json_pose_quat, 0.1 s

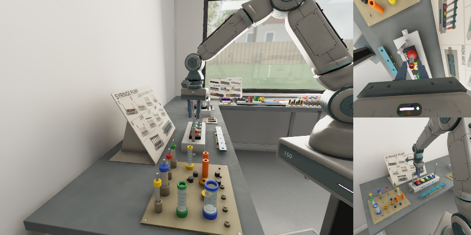R 475 -280 149, -1 0 -100, 82 -58 -1, 27. Camera 679 421 338, -17 -95 -26, -98 18 -1
{"arm": {"position": [0.475, -0.280, 0.149], "rotation": [0.004, -0.889, -0.459, 0.004], "gripper": 0.027}}

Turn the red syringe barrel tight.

{"arm": {"rotation": [0.004, -0.783, -0.622, 0.001]}}
